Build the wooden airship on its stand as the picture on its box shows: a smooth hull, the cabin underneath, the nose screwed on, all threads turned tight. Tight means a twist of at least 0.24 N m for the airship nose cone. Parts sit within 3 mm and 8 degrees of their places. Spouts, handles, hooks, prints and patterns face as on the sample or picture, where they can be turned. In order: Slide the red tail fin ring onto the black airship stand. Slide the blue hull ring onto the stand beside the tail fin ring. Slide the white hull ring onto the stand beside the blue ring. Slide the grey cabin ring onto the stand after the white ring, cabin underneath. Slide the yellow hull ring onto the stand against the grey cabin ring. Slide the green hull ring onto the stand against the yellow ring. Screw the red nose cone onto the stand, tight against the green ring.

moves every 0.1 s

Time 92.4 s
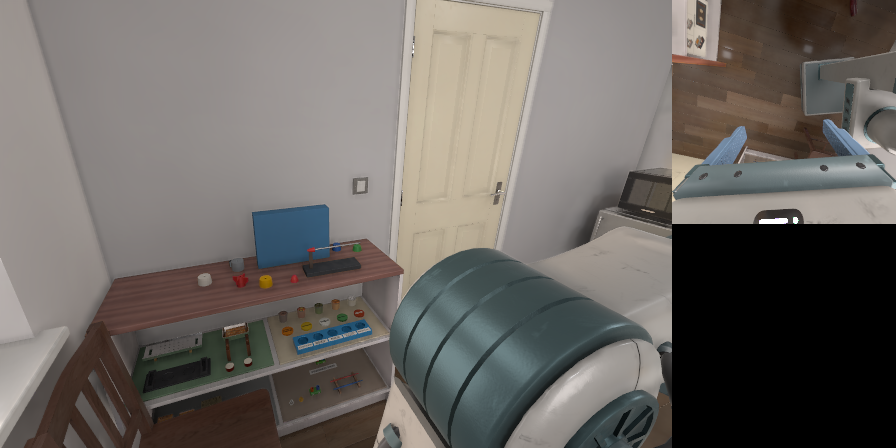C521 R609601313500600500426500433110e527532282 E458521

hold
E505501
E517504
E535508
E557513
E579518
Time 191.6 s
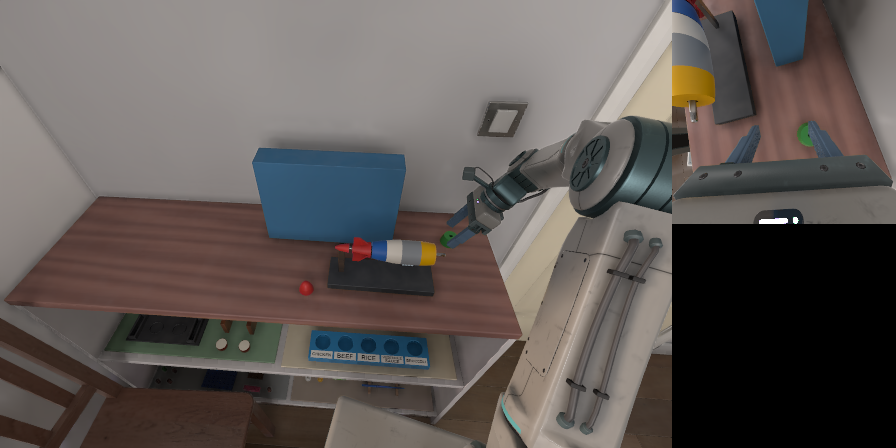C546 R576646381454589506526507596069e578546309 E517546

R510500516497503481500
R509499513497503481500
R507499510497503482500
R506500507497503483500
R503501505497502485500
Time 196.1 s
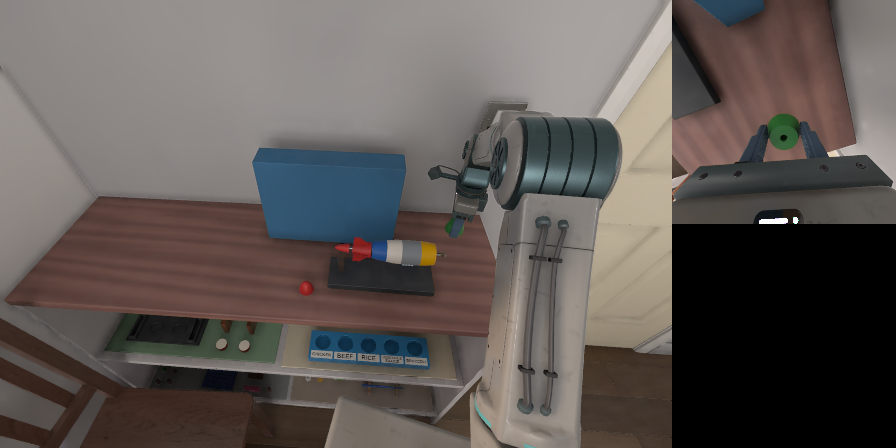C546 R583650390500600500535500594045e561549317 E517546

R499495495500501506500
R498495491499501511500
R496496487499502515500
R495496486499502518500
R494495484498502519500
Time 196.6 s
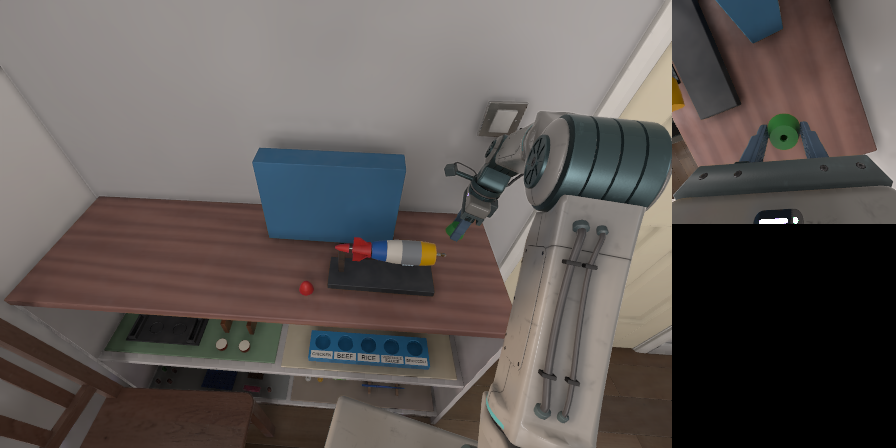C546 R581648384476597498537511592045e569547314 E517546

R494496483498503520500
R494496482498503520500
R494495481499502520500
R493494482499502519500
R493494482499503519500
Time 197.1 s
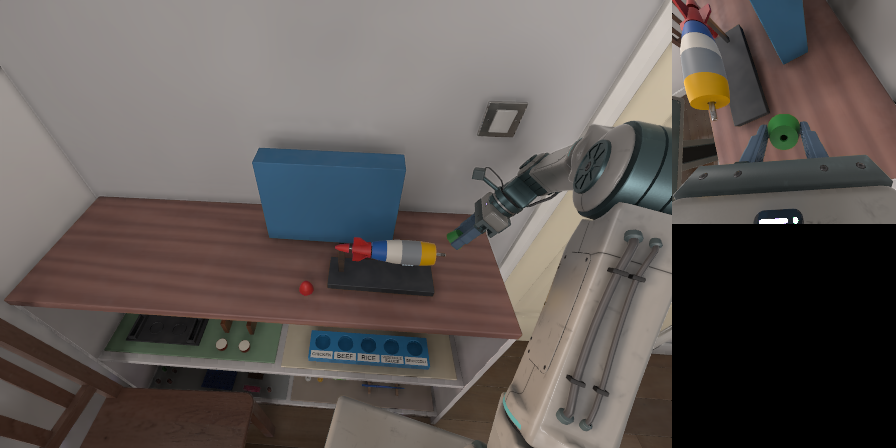C546 R577645375444583498534526590045e581548310 E517546

R493494482499503520500
R493494483499502520500
R494493485499502519500
R494492486500503519500
R495493486500503520500
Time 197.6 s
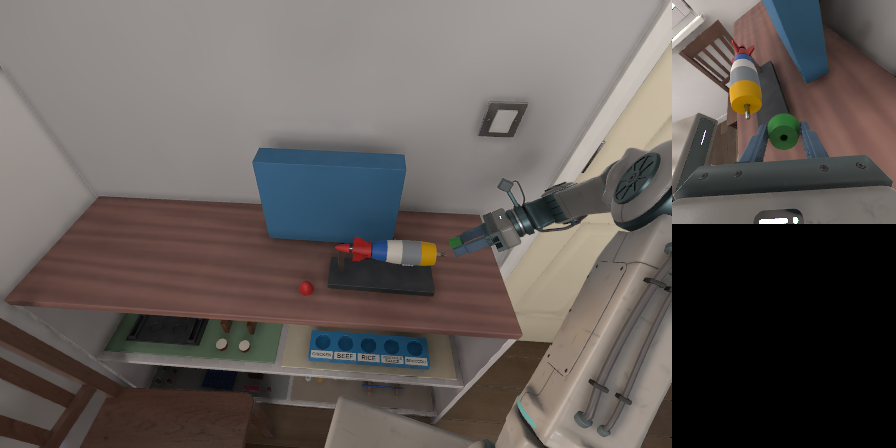C546 R574642367418558501528538588045e592550306 E517546

R496493487499503520500
R497493488499503519500
R496493488500503519500
R497494489499503519500
R497495490499503520500
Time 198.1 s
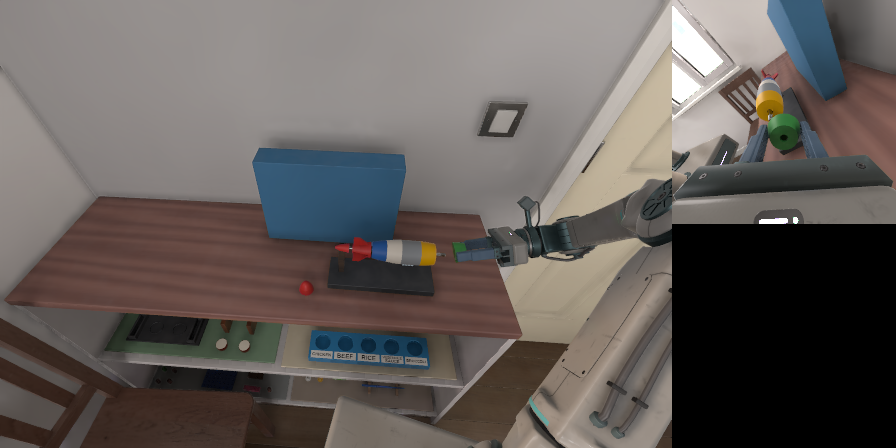C546 R572638360404526505517547586045e602557305 E517546

R497495491499502519500
R496495492500502516500
R496495494500502513500
R495497495500501510500
R495499497500500506500
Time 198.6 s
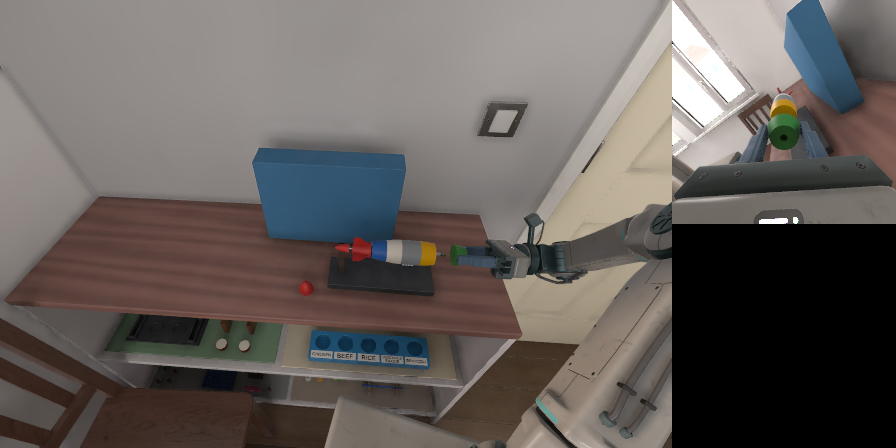C546 R570636357400502508507551586045e609564305 E517546

R496499499
hold
hold
hold
R496501501500501500500
R492502502
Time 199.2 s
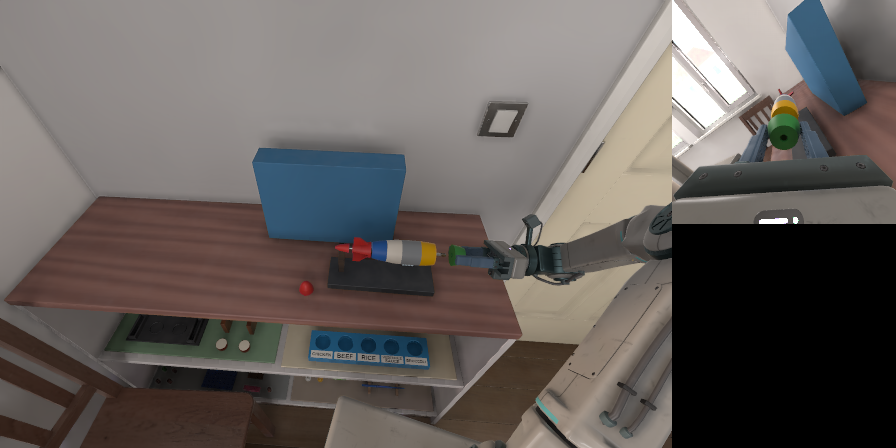C546 R569636357400501508507551586045e610564305 E517546

R491501501
R493500501
R495499501
R496500501
R496500500
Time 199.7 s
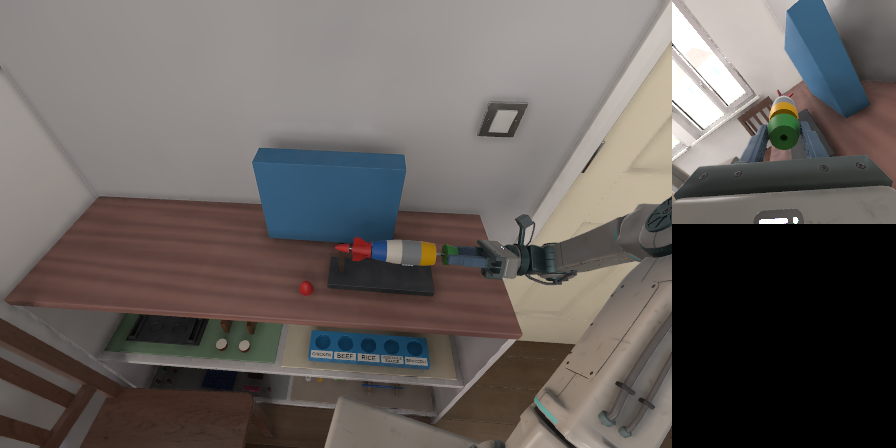C546 R565636358400501508508551586045e609564305 E517546

R496499500
R495499500
R495500500
R495501500
R496501501
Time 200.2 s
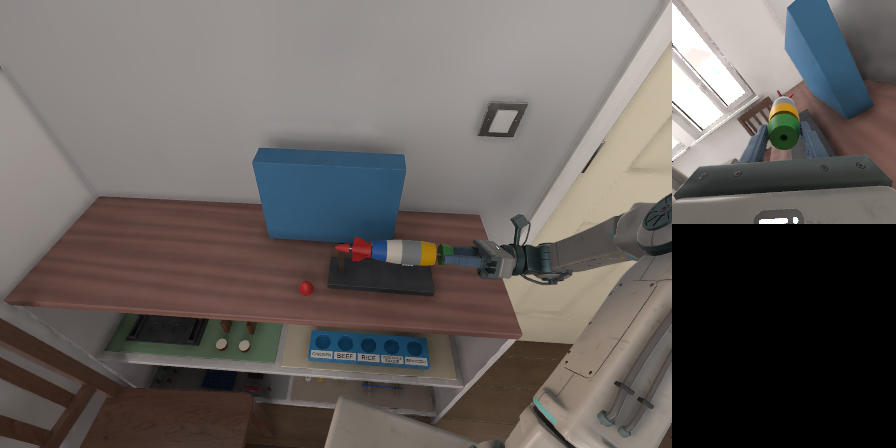C546 R563636358400501509508551586045e608563306 E517546

R496500501
R496500501
R496500501
R496499500
R497499500
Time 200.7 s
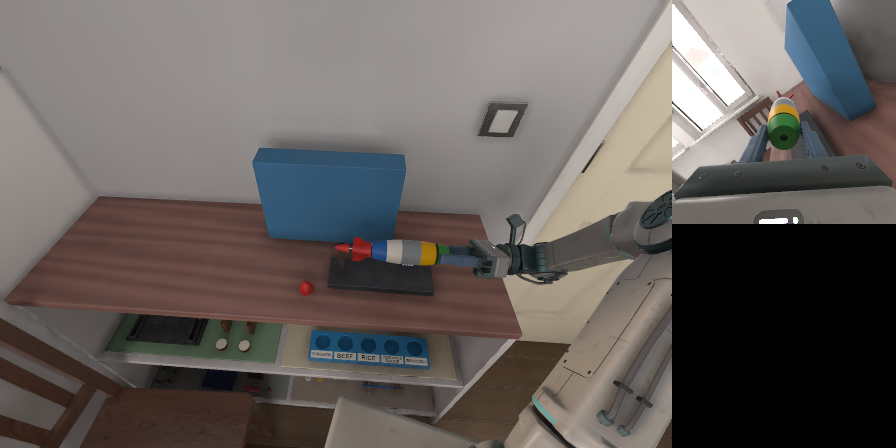C546 R561637358400501508508551586045e607563306 E517546

hold
hold
hold
R499500500499500500496
R497500500499500500509
R494500500500500500500
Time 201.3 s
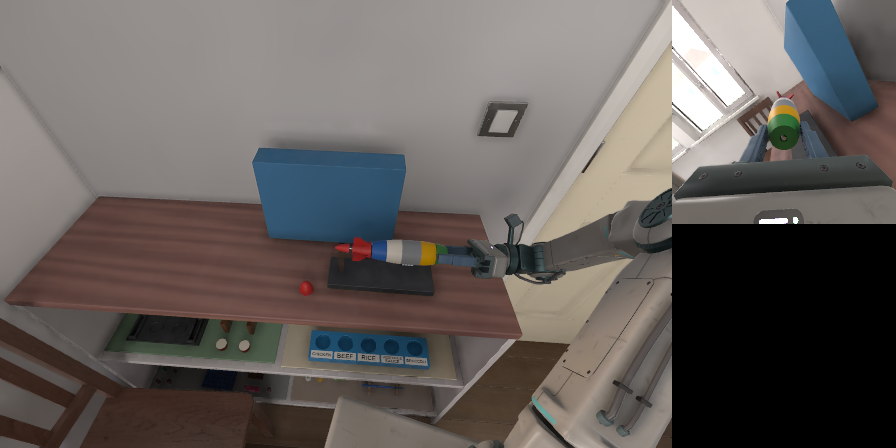C546 R559636358400501509508551585045e607563306 E517546

R493500500501500500500
R493500500502500500500
R494500500
R495500500501500500500
R497500500
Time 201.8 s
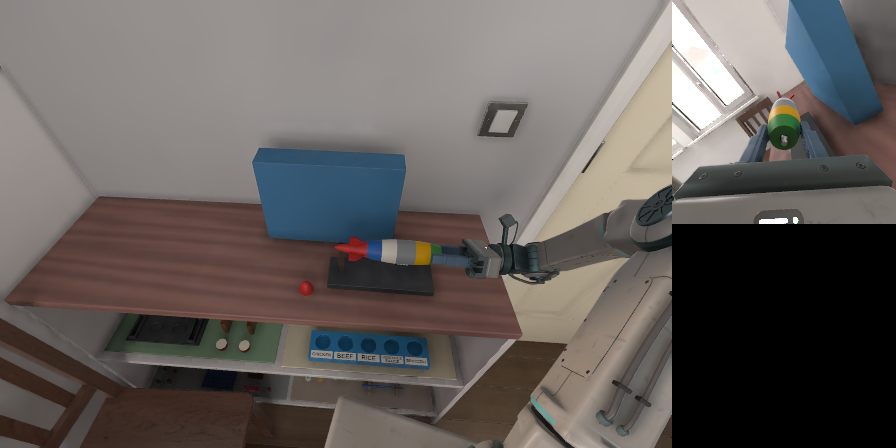C546 R556636358400500509508550586045e606562307 E517546

hold
hold
R499500500500500500517
hold
hold
hold
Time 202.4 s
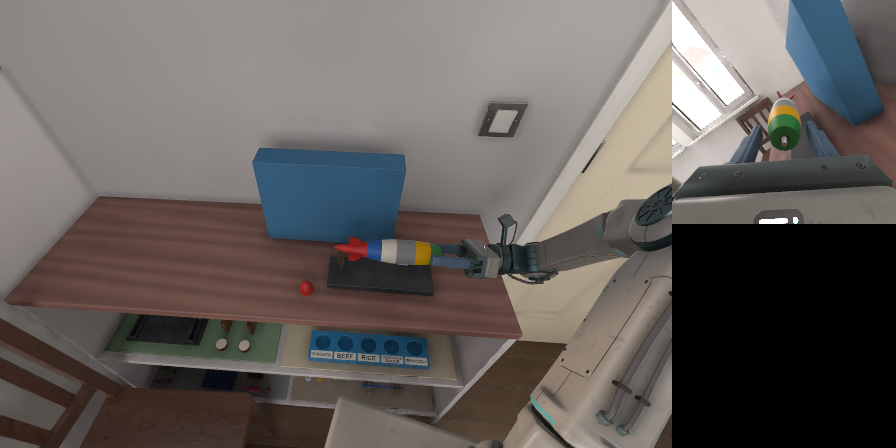C546 R556636358400500508507549587062e606562307 E517546

R502498501500500499500
R506495503500500497500
R502487507501501493500
R491478513502501488500
R477471515502499484500
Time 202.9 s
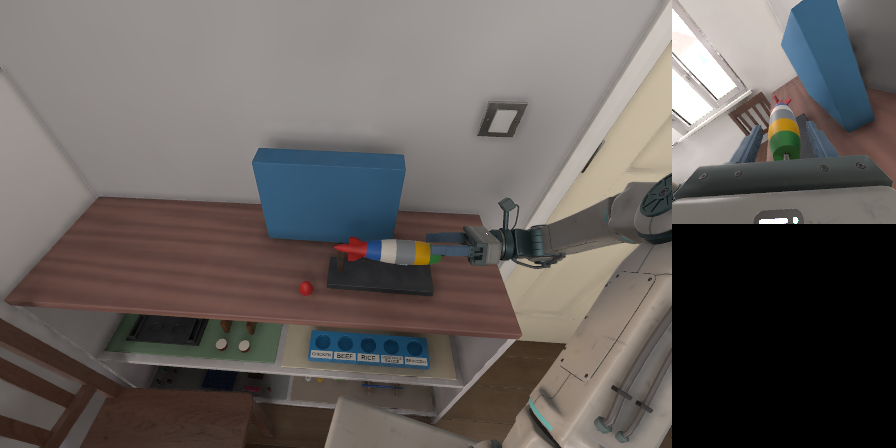C546 R554630362401513509514546587062e600555305 E517546

R467470515502498482500
R462472511502496481497
R459475507502495482500
R458480503502494482497
R459486499502493482500
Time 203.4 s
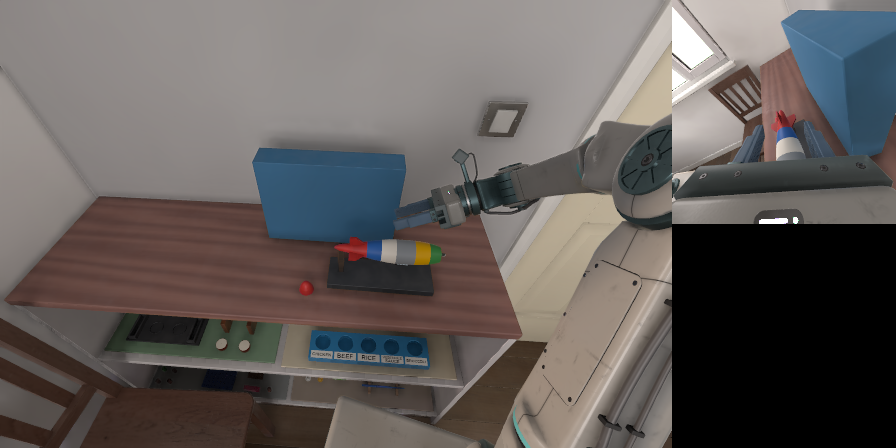C546 R534617366411545502521537591056e578538297 E517546

R460491495503493483500
R462496493504493483500
R464501491503492483500
R466505490503492483500
R467509490504492483500
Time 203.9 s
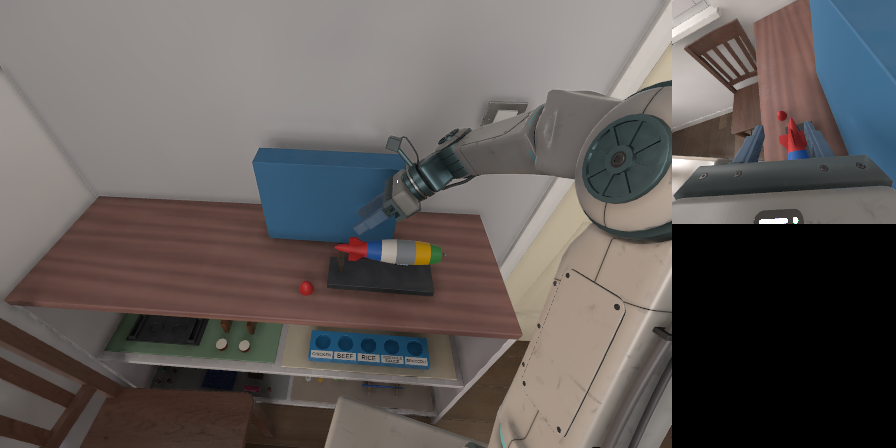C546 R514617362430571494517525595056e563530291 E517546

R469512489504492483500
R470515488504493483500
R472517489504493483500
R474519489504493483500
R476522490505493482500
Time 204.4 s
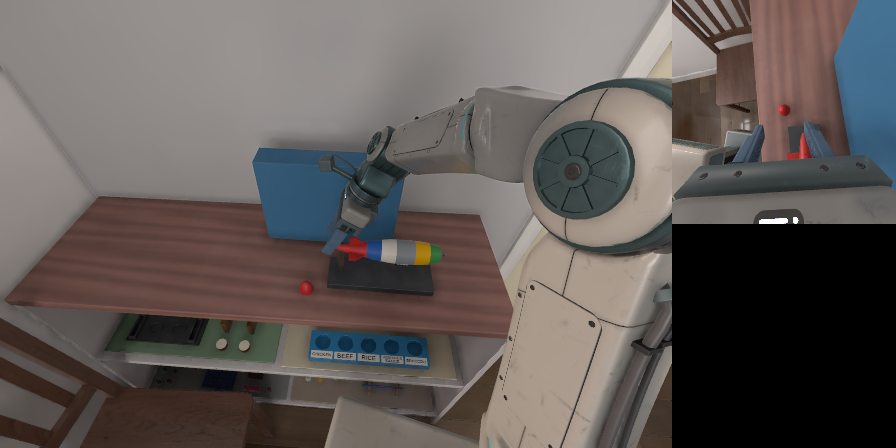C546 R500626356456589493510513599056e552529289 E517546

R478524491505493482500
R480524492505493483500
R483524494504494483500
R485524495504494483500
R487524496504495484500
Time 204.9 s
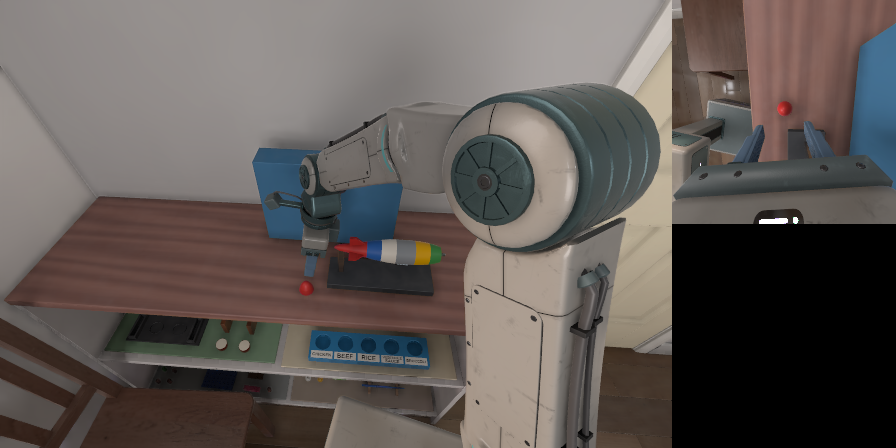C546 R490639352487599497500503600056e539531293 E517546

R490524498504496486500
R494521499503497489500
R497516499502498494500e490507509
R498509499501499498500
R500504500
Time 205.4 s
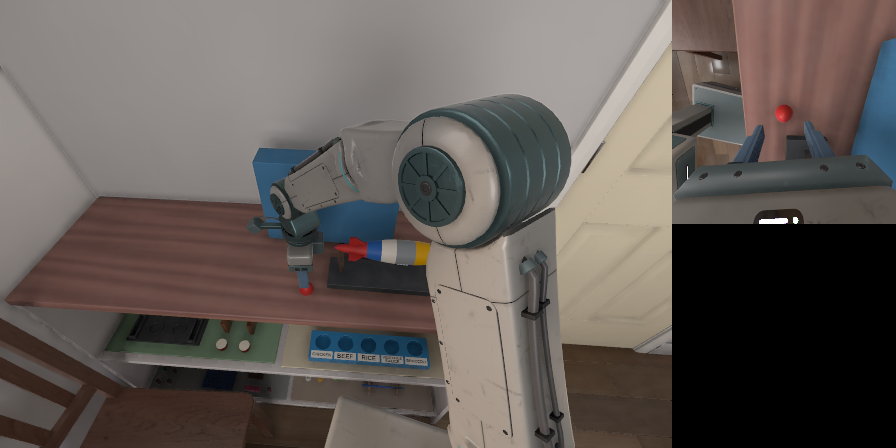C546 R487647352500600501496499600056e531535297 E517546

R500501500
hold
hold
hold
R500503500
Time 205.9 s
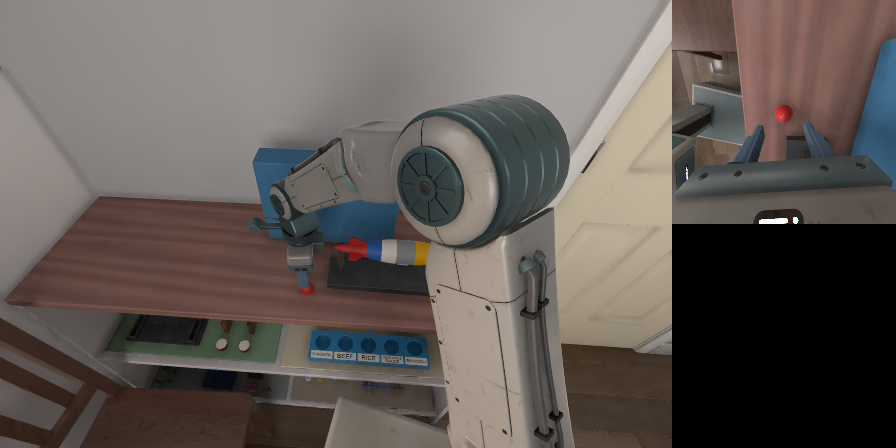C546 R487647352500600501497499600056e531535297 E517546

R500508500
R500515500499500499500
R500520500
R500523500
R501522500500500500497
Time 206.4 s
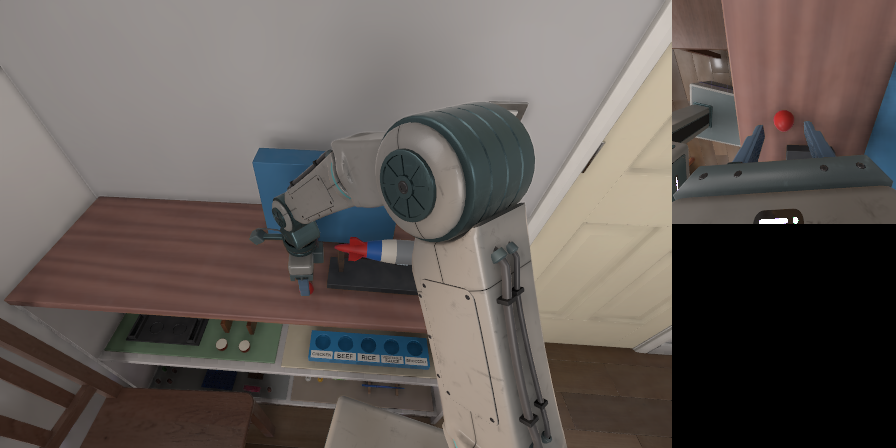C546 R487657352501600500497500600056e528539301 E517546

R501519500500500500496
R500515500
R500510500501500500497
R500506500
R500503500500500500497
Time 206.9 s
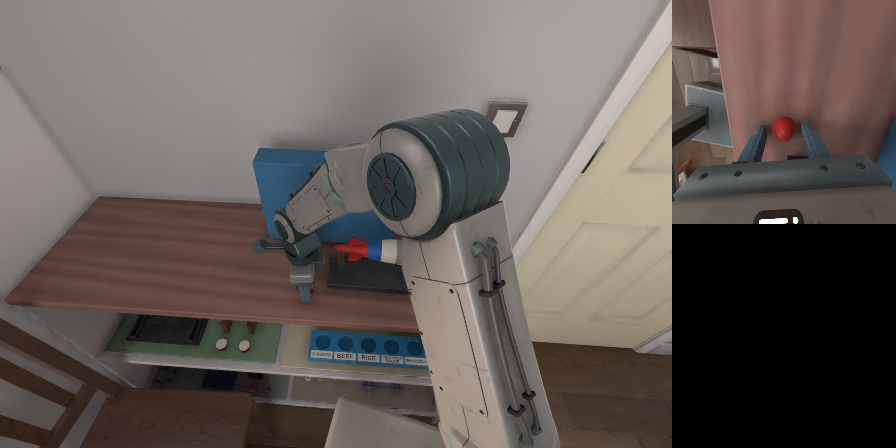C546 R487663352501600500497500600046e526542305 E517546

R500501500
R500499500500500500497
hold
R500500500500500500497
hold
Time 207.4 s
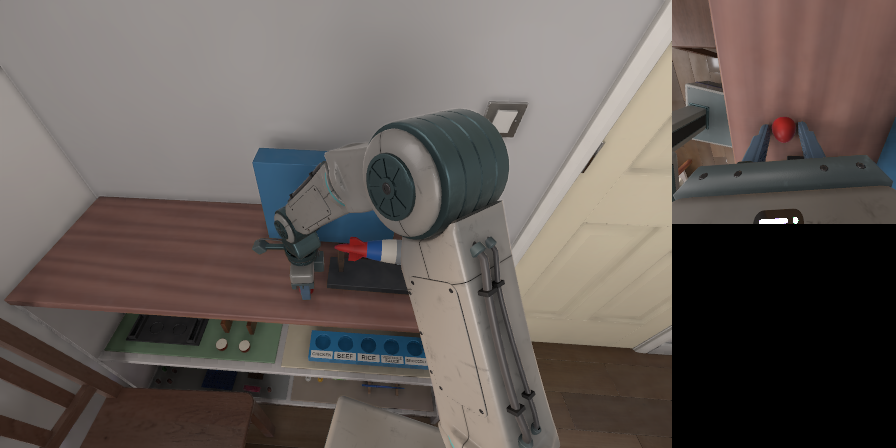C546 R487663352501600500497500600040e526542305 E517546

R500500500500500500497
hold
R500500500500500500497
hold
R501500500500500501497
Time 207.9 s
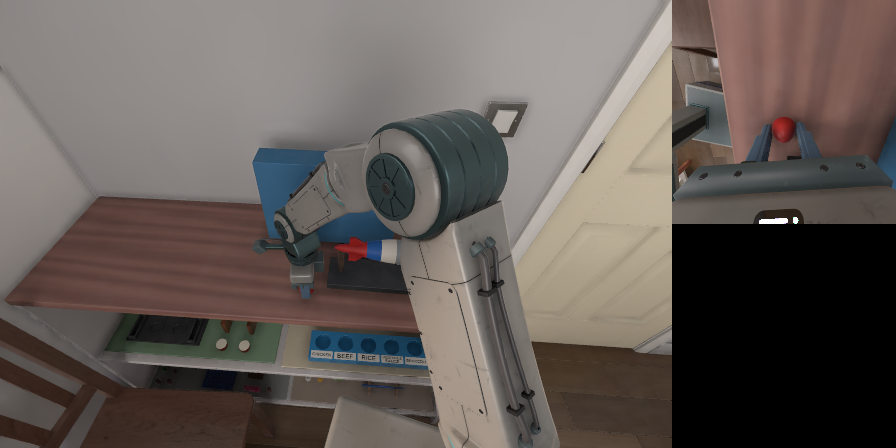C546 R487663352501600500496500600034e526542305 E517546

hold
R500500500500500500500
R499499500
R500495500
R501490500
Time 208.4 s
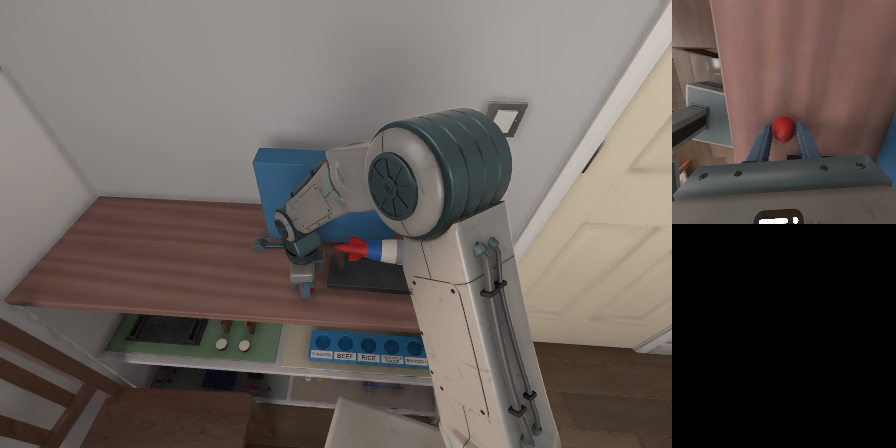C546 R487662352501600500497500600034e526541304 E517546

R500481499
R500474500
R500473500
R500478500
R500487500
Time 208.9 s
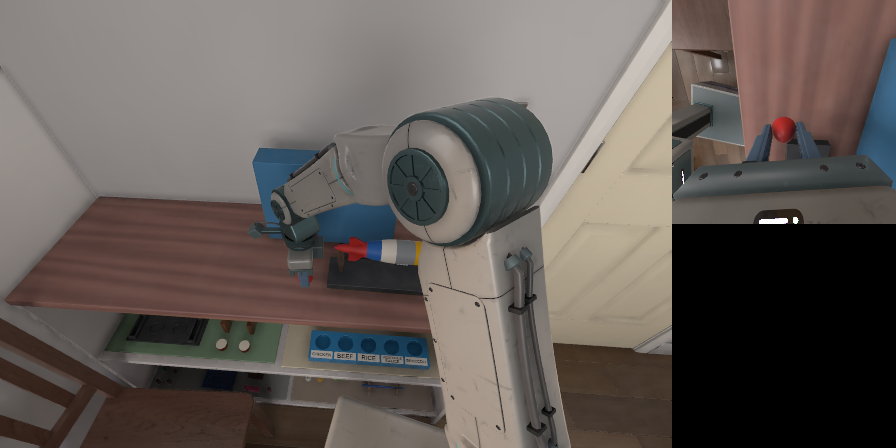C546 R487651352501600500497500600034e529537299 E517546

hold
hold
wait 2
R502494499500500502500
R505486498499500504500
R511478497499499509500
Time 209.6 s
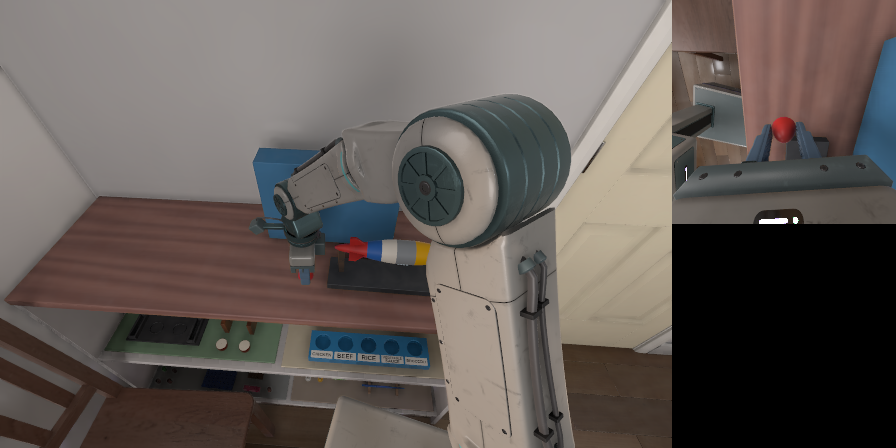C546 R488648352499600500496500600034e532535296 E517546

R516473496499499514500
R523469496498499517500
R527467496497500518500
R531467497498500518500
R534467497498500518500
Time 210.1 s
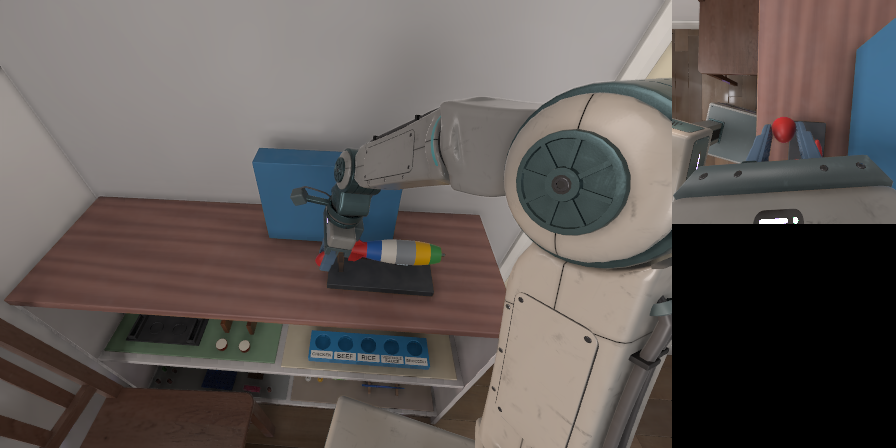C546 R500631350469595496495502600034e548527285 E517546

R538468498498501518500
R540471500498502518500
R543474502499502518500
R545477502499502518500
R547482504499503517500
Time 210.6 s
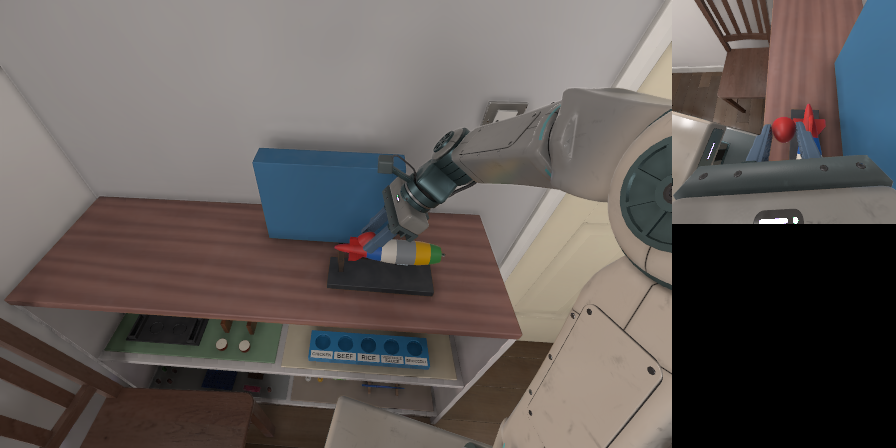C546 R522616350440580496498503600034e558525277 E517546

R547486505499503517500
R548492506500503518500
R549498506501504518500
R547505507501504518500
R545510507501504518500
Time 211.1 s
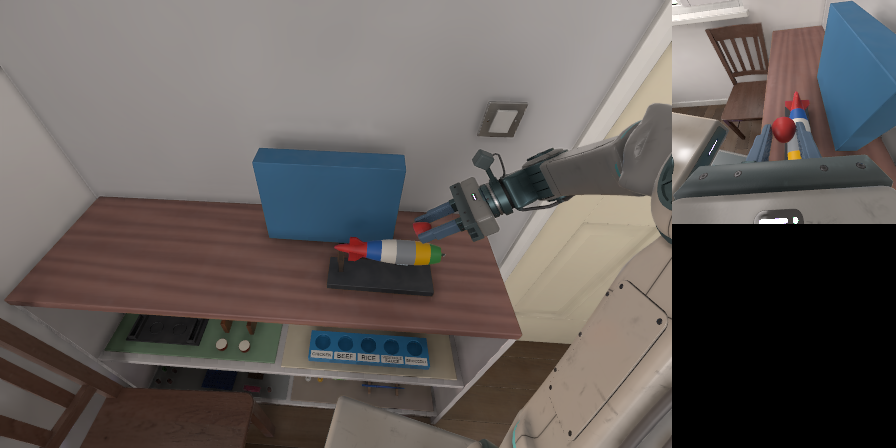C546 R547613353417556501503503600034e573530284 E517546

R542516507501503518500
R539521506502503518500
R534526505502502518500e548535522
R530528504502502518500
R523529503502502518500
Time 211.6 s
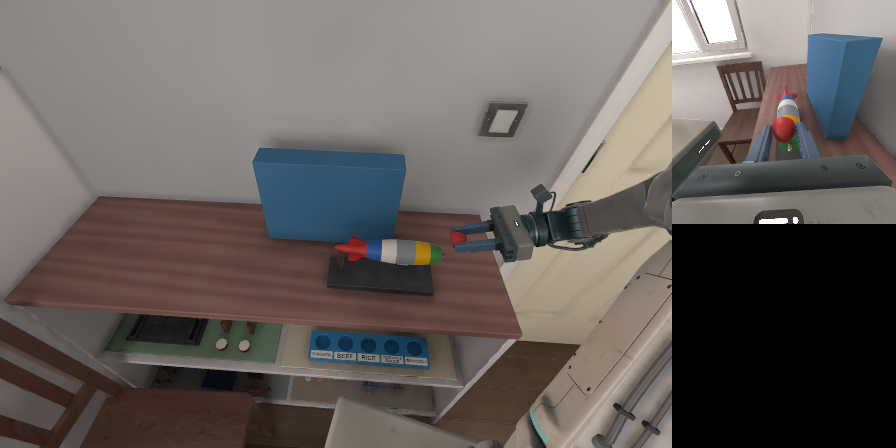C546 R567624356404526506507502600034e597547297 E517546

R515528502502501517500
R507525502502500515500
R501520501501500512500
R495513501501501507500
R492506501501501503500
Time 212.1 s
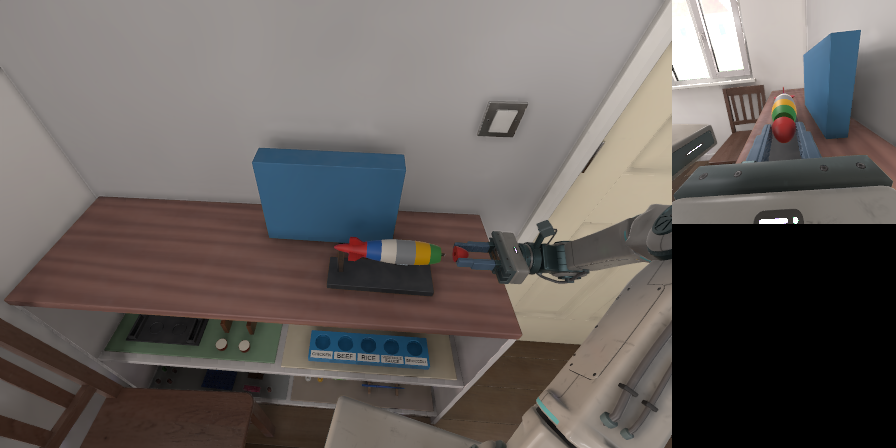C546 R571635357400502508508501600034e610564304 E517546

R494502500500500501500
hold
hold
hold
R496501500
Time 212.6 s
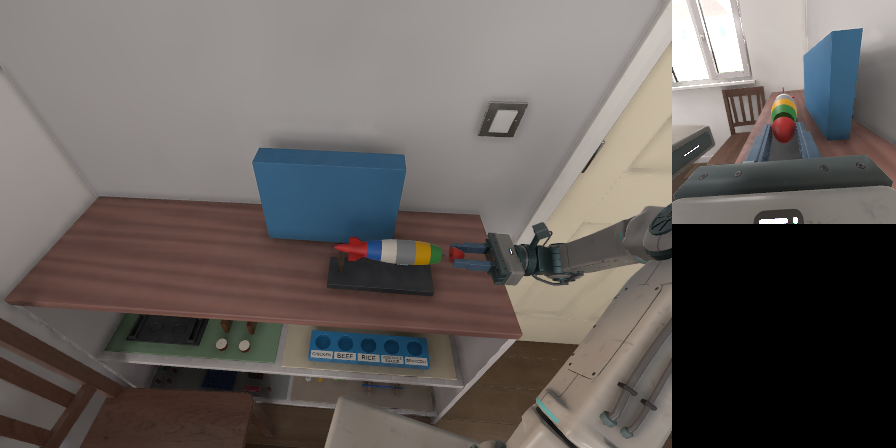C546 R569636357400500508508501600034e610565305 E517546

R492501500
R491501500
R493500501
R494500501
R494500501
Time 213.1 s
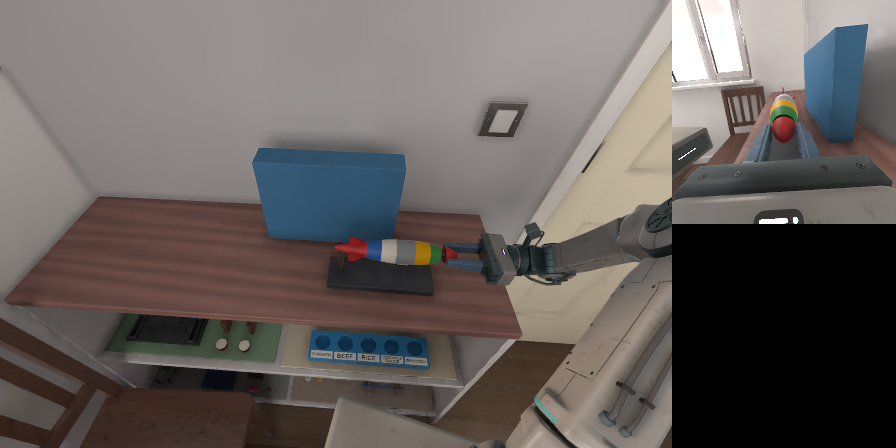C546 R565637357400500508508501600034e609564306 E517546

R495500500
R496500500
R497500500
R498500500498500500500
R499500500487500501500
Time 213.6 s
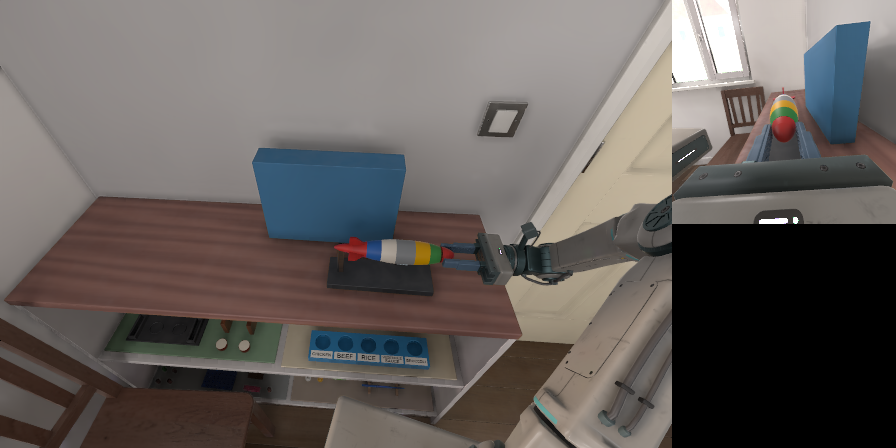C546 R563637357400501508508504600033e608564306 E517546

R499500500474500502500
R499500500461500504500
R499500500452500504500
R499500500448500504497
R499500500448500504500
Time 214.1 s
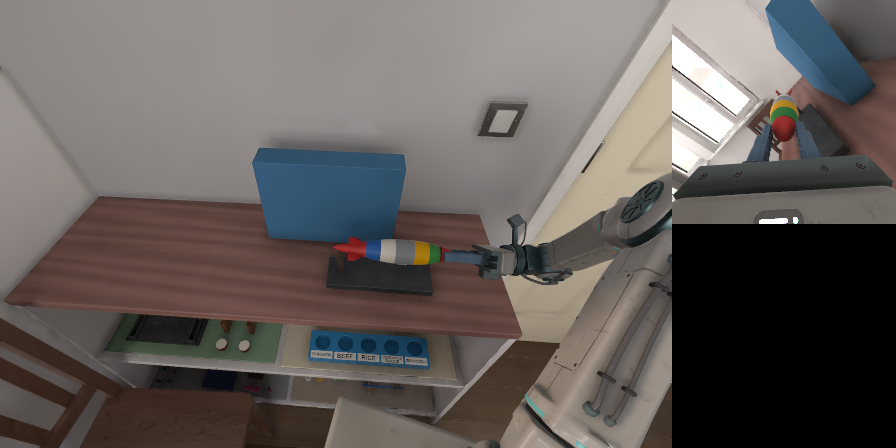C546 R563637357400501508506574567033e603562310 E517546

R499500500448500505500
R499500500447500505500
R499500500447500504500
R499500500447500504500
R499500500447500504500
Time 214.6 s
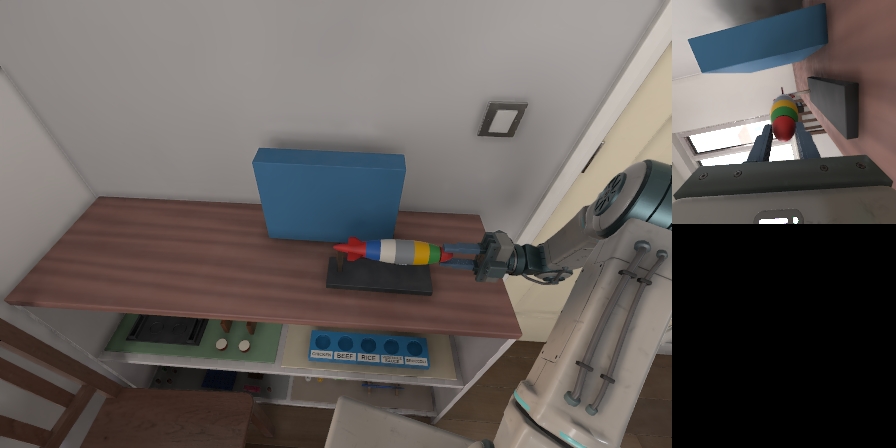C546 R563636357400500508498597477032e597562314 E517546

R499501500449500504500
R499501500456500504500
R499501500466500503500
R499501500480500501500
hold
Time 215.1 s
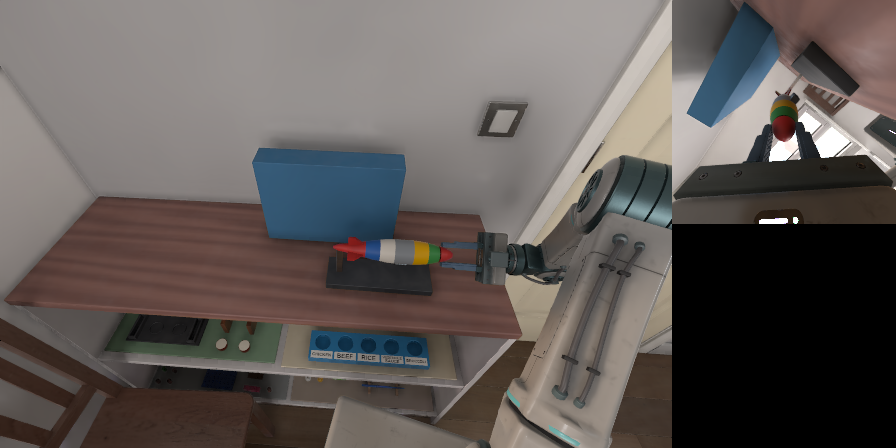C546 R563636358400500508494567426032e593562317 E517546

hold
hold
R499501500500500500511
R499501500502500500500
R500501500513500499500
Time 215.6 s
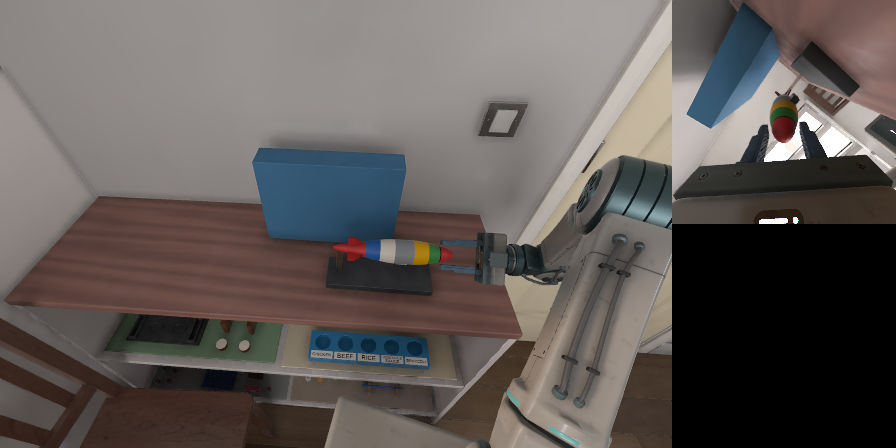C546 R563636357400500508494569427043e593562316 E517546

R500500500527501498500
R500500500540502497500
R500500500549502496500
R501500500553502496500
R501500500554501496500
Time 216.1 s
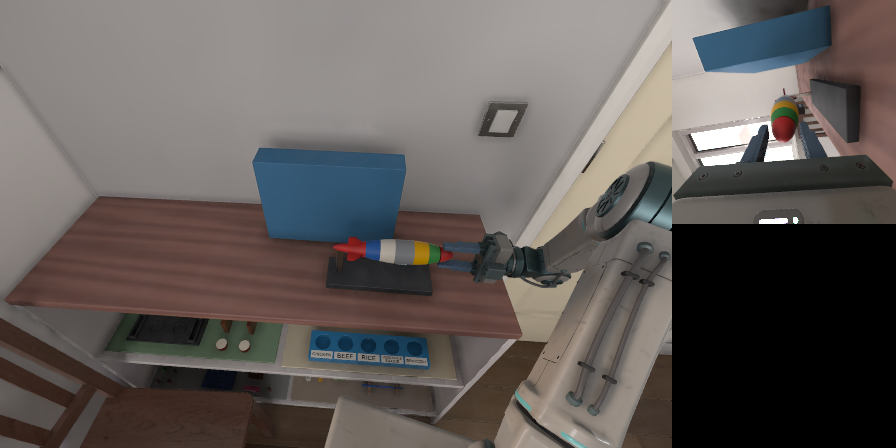C546 R563637358401497510497600500043e598562314 E517546

R500500500554502496500
R500500500554502496500
R500501499553501496500
R500500500553501496500
R500500500554502496500
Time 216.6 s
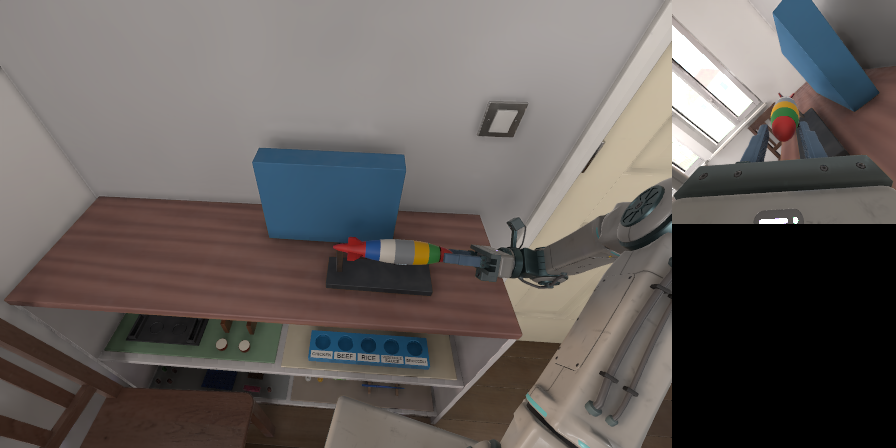C546 R563637357400495508504556583043e605565310 E517546

R500500500554502496500
R500500500554501496500
R500500500554501496500
R500500500553501496500
R501500500553501495500
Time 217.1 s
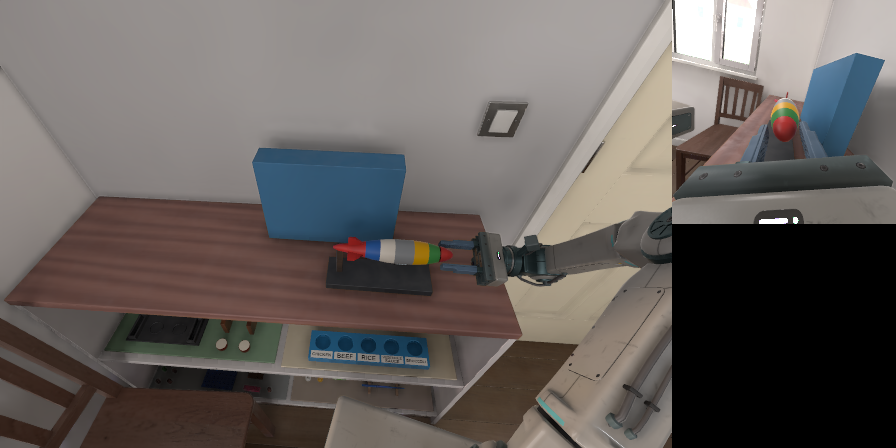C546 R563637358400495505507461592043e612568306 E517546

R500500500554501495500
R500500500554501496500
R500500500553501496500
R500500501553501495500
R500499500554501495500
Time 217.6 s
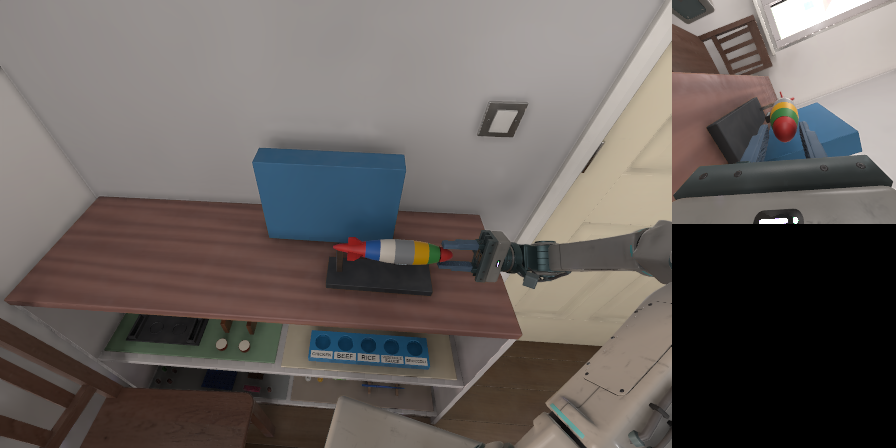C546 R563637358400498503502404528043e619570300 E517546

R500500500554501496500
R500500500553501496500
R500500500553501495500
R500499499554501495500
R501500500554501495500
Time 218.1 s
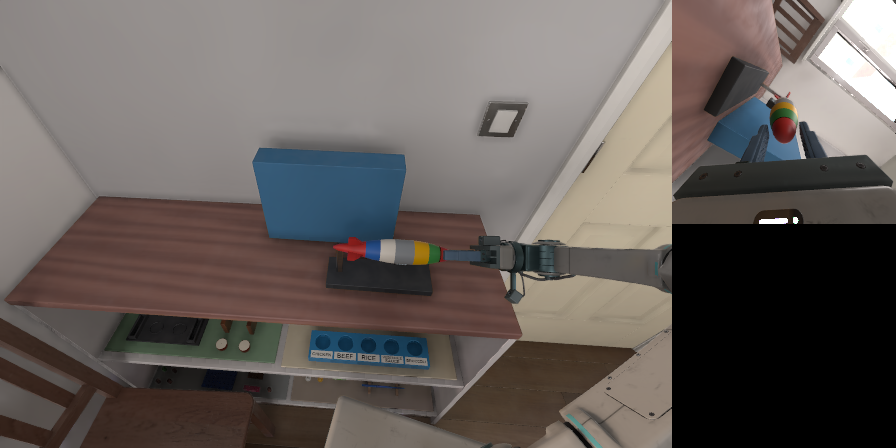C546 R563637358400502504495424435043e626575292 E517546

R501500500553501495500
R500500500553500495500e514513484
R500500499554500495500
R500500500552501495500
R500500500545501496500
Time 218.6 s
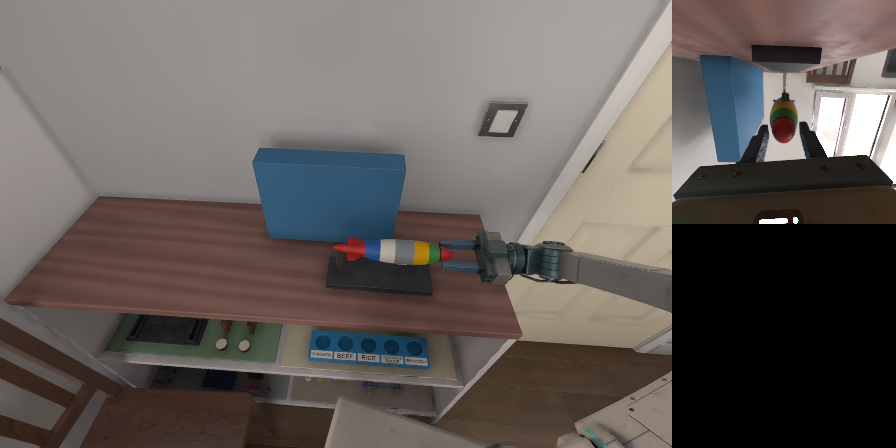C546 R563637358400504509492520402043e635583282 E517546

R500499500535500496500
R500500500519500498500
hold
R500500500501500500500
hold
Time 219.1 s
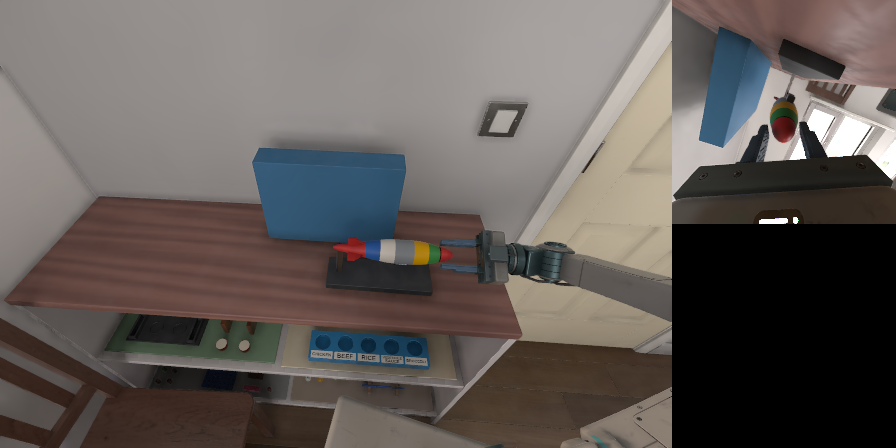C546 R563637358401504510493543410043e638588279 E517546

hold
R498499500
R497499500500500500497
R497499499500500500496
hold
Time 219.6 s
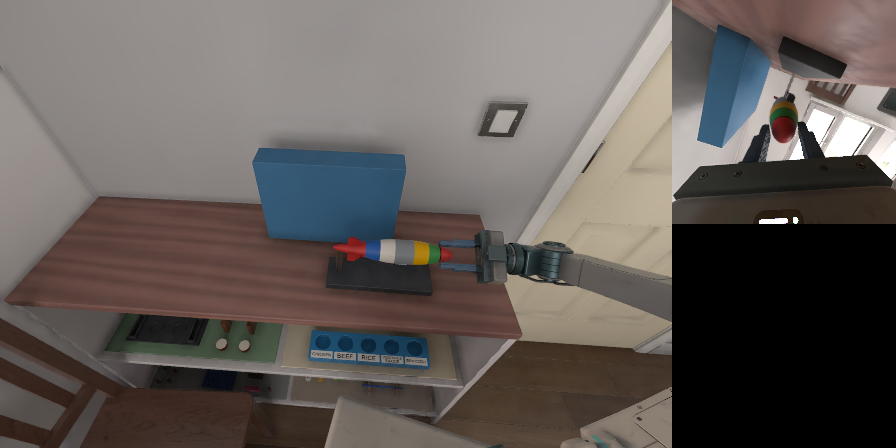C546 R562637357401504510493543410039e638588279 E517546

R500500500500500500497
hold
R500500500500500500497
hold
hold
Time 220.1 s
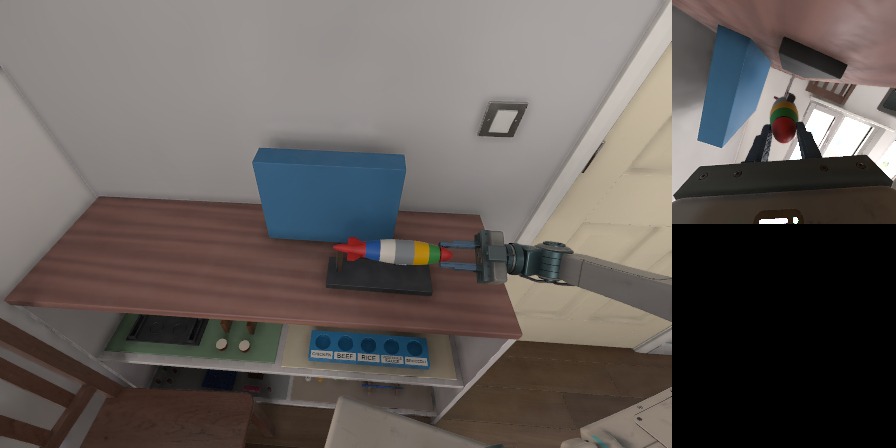C546 R562637357401504510493543410035e638588279 E517546

R500500500498500500500
R500500500487500501500
R500500500473500503500
R500500500460500504500
R500500500451500504500
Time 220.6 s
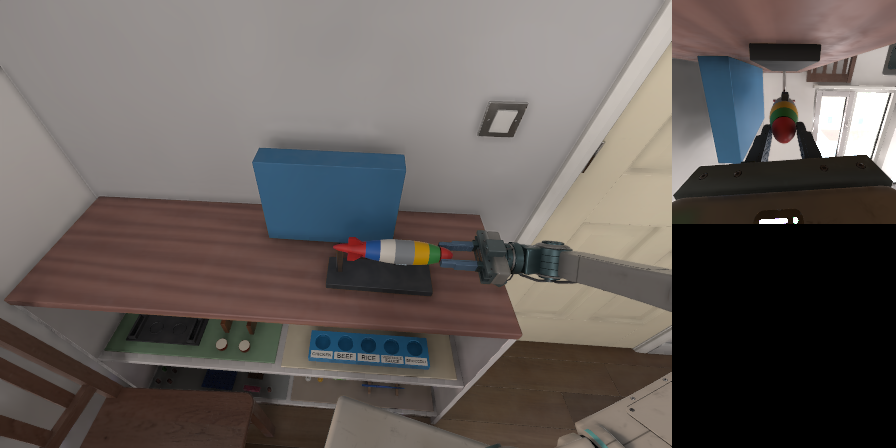C546 R562637357400504508492500400035e635583282 E517546

R500500500448500504500
R499500500447500505500
R499500500446500505500
R499500500446500505500
R499500500447500505500
